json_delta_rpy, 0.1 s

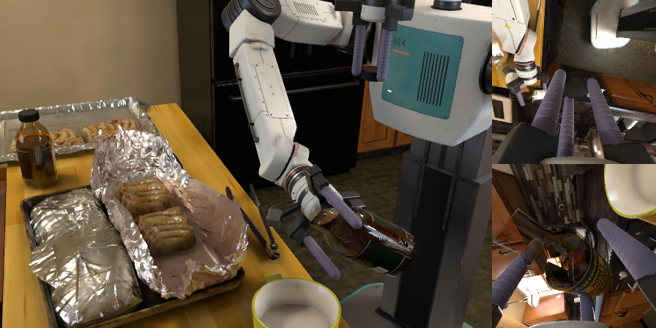R 663 262 132, 26 95 -15, 59 -28 -76, 100. L 447 96 331, 0 0 -100, -99 -14 0, 42. Camera 1245 662 614, -59 -67 -45, -76 65 1

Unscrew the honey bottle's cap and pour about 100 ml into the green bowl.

{"right": {"position": {"x": 5.2, "y": 4.0, "z": -2.4}, "rotation": {"roll": 1.8, "pitch": 3.5, "yaw": 0.0}, "grip": 0.78}, "left": {"grip": 0.02}}
